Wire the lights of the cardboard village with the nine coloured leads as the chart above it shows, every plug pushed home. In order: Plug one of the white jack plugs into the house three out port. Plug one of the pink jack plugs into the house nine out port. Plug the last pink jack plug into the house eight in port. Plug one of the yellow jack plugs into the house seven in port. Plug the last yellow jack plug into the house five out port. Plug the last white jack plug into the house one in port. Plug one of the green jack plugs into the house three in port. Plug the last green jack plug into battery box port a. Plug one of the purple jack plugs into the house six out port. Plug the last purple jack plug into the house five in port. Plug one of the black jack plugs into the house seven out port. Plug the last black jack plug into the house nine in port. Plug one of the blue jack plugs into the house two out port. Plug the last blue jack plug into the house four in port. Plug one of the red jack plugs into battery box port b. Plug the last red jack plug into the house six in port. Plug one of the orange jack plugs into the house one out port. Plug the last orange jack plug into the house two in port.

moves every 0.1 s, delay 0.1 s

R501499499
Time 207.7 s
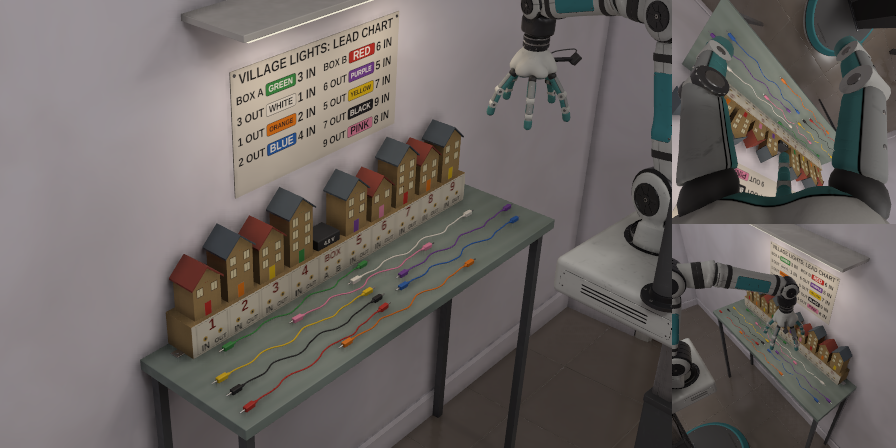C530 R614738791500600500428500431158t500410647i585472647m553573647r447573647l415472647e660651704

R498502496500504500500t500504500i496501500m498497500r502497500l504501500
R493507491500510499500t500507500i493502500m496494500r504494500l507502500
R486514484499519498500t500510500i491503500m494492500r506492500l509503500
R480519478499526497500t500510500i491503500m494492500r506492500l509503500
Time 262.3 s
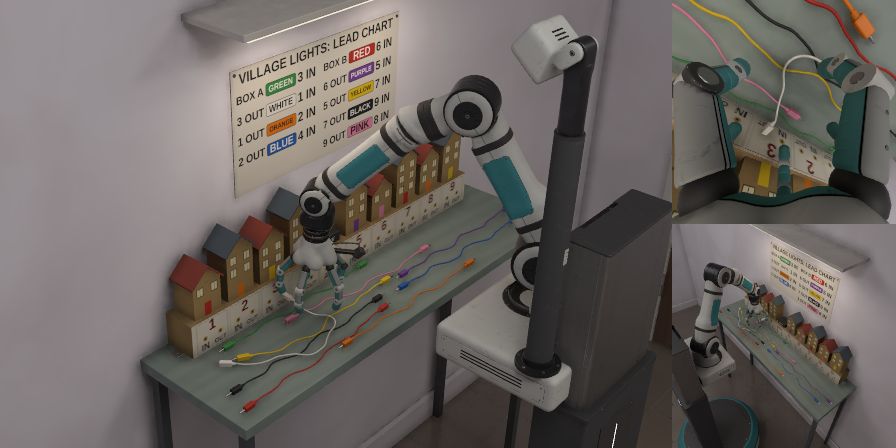C530 R490825728496600504415498448123t500431647i566479647m541556647r460556647l434479647e569698702

R503499498497500497500
R503497499497500498500
R502492500
R502486500
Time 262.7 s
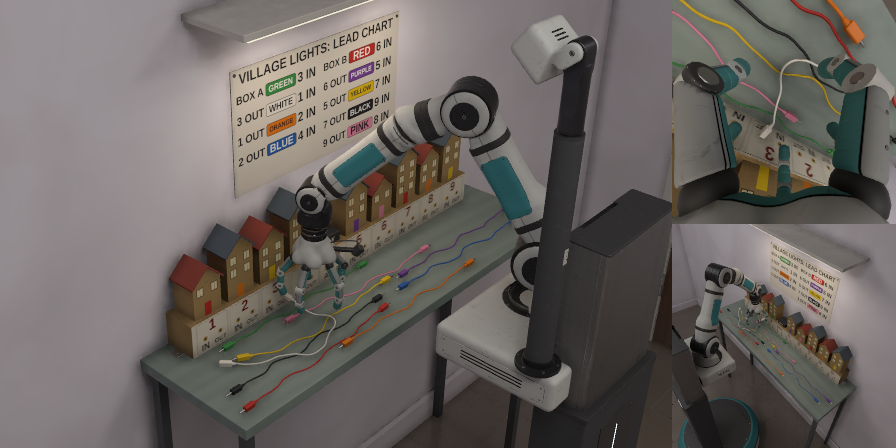C530 R490825727500600500414500448123t500431647i566479647m541556647r460556647l434479647e567699703

R502479500
R502476500
R501478500
R501483500
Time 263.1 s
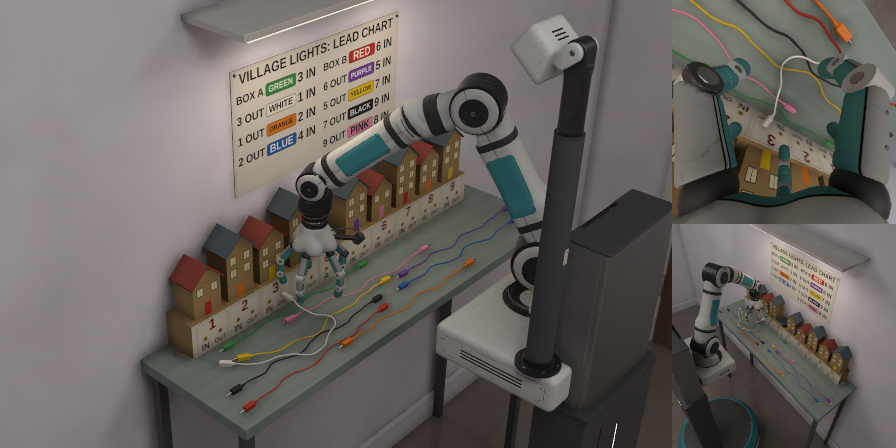C530 R491816727499600500414500448123t500431647i566479647m541556647r460556647l434479647e571697702

R501489500
hold
hold
hold
R513501513499508500500t500506500i497501500m498498500r502497500l502501500
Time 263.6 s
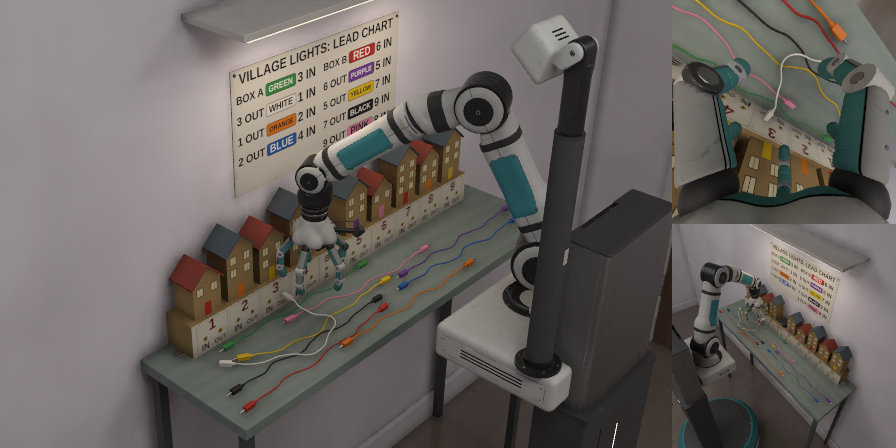C530 R490813727500600500414500448123t500431647i566479647m541556647r460556647l434479647e573696701

R525503526498516500500t500510500i493502500m496495500r504494500l506502500
R530503532498519500500t500512500i490503500m494492500r506492500l509503500
R530503531499519500500i489503500m494491500r506491500l510503500
R529504530499519499500i489503500m494491500r507490500l511503500
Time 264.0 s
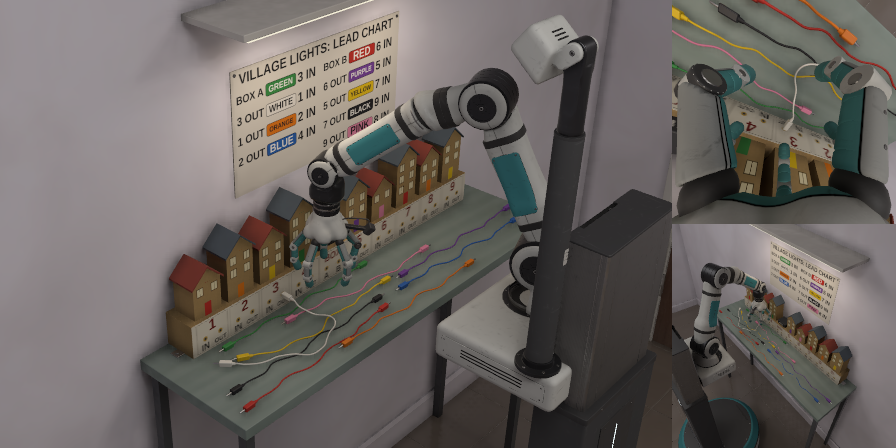C530 R499814736500600498406499465109t500440647i560481647m538552647r463551647l439480647e577695704

R529505530499519499500t500503500i489504500m493491500r507490500l511503500
R529505530498519500500t500504500i489504500m493490500r507490500l511504500
R529504530498519500500t500507500i489504500m493490500r507490500l511504500
R530505531499519500500t500509500i489504500m493490500r507490500l511504500
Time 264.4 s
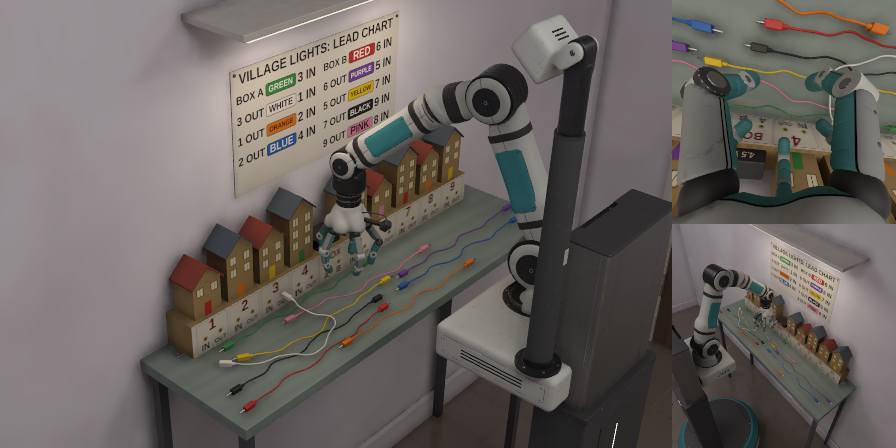C530 R511816749499600496400499493087t500445647i547485647m530541647r471540647l451484647e581694708

R529506531499519500500t500510500i489504500m493490500r507490500l511504500
R529506530499519499500t500511500i495501500m496494500r503496500l511503500
R529506530499519499500t500511500i495501500m497495500r503496500l506502500
R530506530499519500500t500502499m498498499l503501499
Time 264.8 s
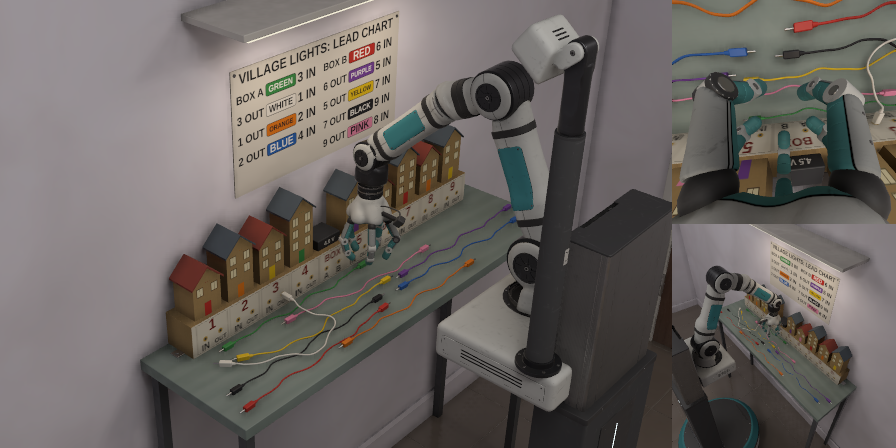C530 R523819763498600493403499522062t500457647i535489647m522530647r479529647l464489647e584694713

R530506530499519500500t500504499i491503498m494493498r505493498l507502498
R529507530499519500500t500502500i499501500m499499500r501499500l501500500
R529507531499519500500t500504500i500501500
R529507531499519499500t500499500i501500500m501501500r499501500l499500500
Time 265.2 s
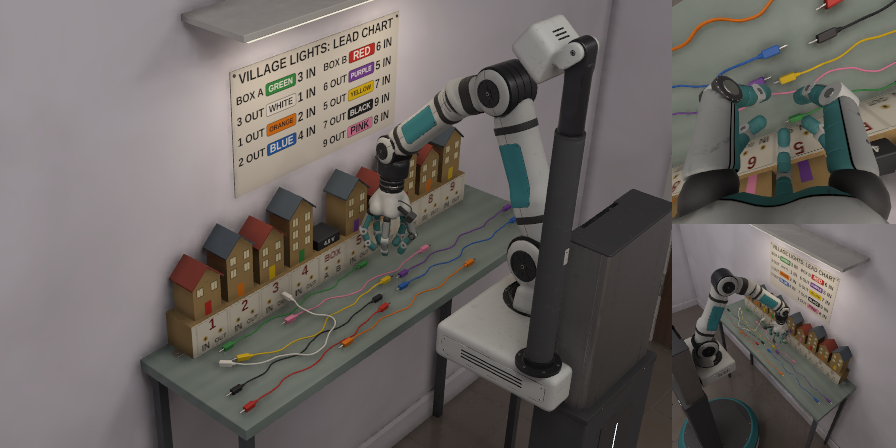C530 R535822776496600492413500549050t500463646i530490646m518526646r482525646l470490646e587695719

R529508530498519499500t500504499i494502498m496495498r503495498l506502498
R529508529499519500500t500501500i501499500m500500501r500501500l499500500
R529508530499519500500i499500500m499499500r501499500l501500500
R529509530499519500500t500500501i503499501m502503501r498503501l497499501
